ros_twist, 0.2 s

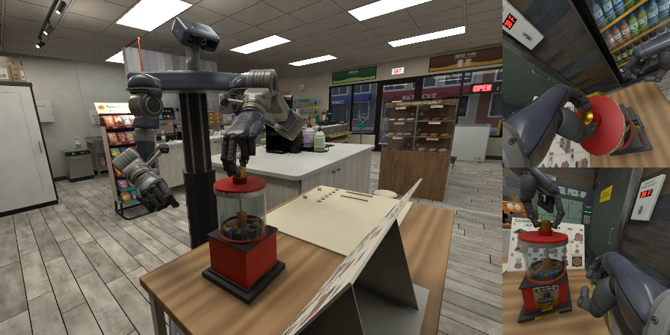R 536 -148 1086, 35 55 -76, 92 -6 38, 8, tips 17 31 106, 18 64 108, 7 43 74, -10 40 66, -21 39 59. L 614 -4 1189, 0 -1 -100, -66 75 -1, 28, tips 18 -25 124, 25 -70 125, 5 -68 125, -10 -42 56, -22 -42 51. Base. Camera 1130 -169 1314, -91 35 -22, 37 93 -4

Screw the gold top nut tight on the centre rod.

right_twist: {linear: {x: 0.000, y: 0.000, z: 0.000}, angular: {x: 0.00, y: 0.00, z: 0.00}}
right_gripper: {position: 0.008}
right_thumb: {thumb_x: 0.000, thumb_y: 0.000, thumb_z: 0.000}
right_index: {index_x: 0.000, index_y: 0.000, index_z: 0.000}
right_middle: {middle_x: 0.000, middle_y: 0.000, middle_z: 0.000}
right_ring: {ring_x: 0.000, ring_y: 0.000, ring_z: 0.000}
right_little: {little_x: 0.000, little_y: 0.000, little_z: 0.000}
left_twist: {linear: {x: 0.000, y: 0.000, z: -0.001}, angular: {x: 0.03, y: 0.02, z: 1.36}}
left_gripper: {position: 0.029}
left_thumb: {thumb_x: 0.000, thumb_y: 0.000, thumb_z: 0.000}
left_index: {index_x: 0.000, index_y: 0.000, index_z: 0.000}
left_middle: {middle_x: 0.000, middle_y: 0.000, middle_z: 0.000}
left_ring: {ring_x: 0.000, ring_y: 0.000, ring_z: 0.000}
left_little: {little_x: 0.000, little_y: 0.000, little_z: 0.000}
cmd_vel: {linear: {x: 0.000, y: 0.000}, angular: {z: 0.00}}
